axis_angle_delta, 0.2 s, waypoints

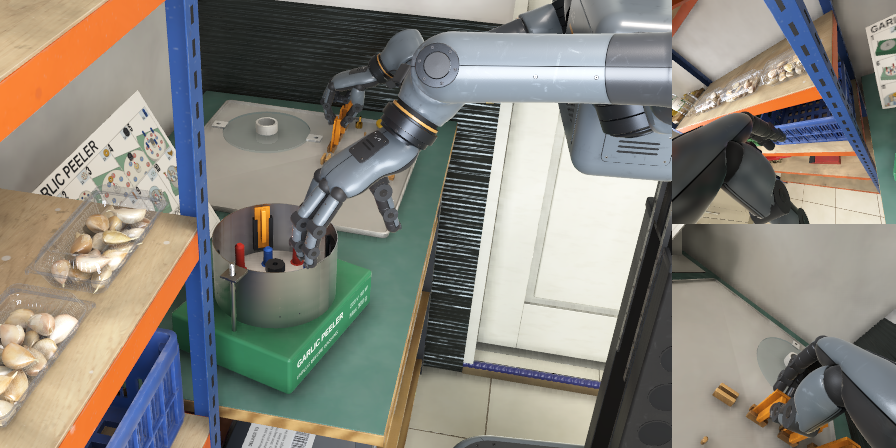R 525 -471 85, 19 1 -98, 97 -14 19, 10, tips 17 33 123, 25 59 124, 6 59 125, -13 40 65. L 427 431 384, -1 -1 -100, -87 -50 1, 96, tips 17 13 122, 29 -106 123, 6 -107 125, -18 -107 121. Base. Camera 363 1302 958, 7 -84 -54, -99 -11 3

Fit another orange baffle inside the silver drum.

right position: 0.0 0.0 0.0; gripper: 0.0; thumb: 0.5 3.2 -1.5; index: -0.1 -1.6 -0.7; middle: 0.0 -1.6 -0.9; ring: 0.0 0.0 -0.3
left position: 0.0 0.0 0.0; rotation: -0.11 0.30 -0.95 0.1
base: 0.0 0.0 0.0
